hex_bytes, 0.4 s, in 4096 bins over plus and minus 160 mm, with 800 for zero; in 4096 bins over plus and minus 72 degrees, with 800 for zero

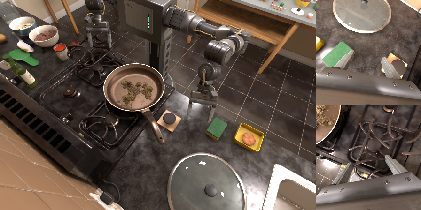R -307 631 795, 1 89 -46, -100 1 1, 95. L 203 659 350, -10 78 -62, -98 1 18, 81. Camera 743, 2 85 53, 100 -3 0

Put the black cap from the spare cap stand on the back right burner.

80080080080080080045D7C9C6C800664798A2F442
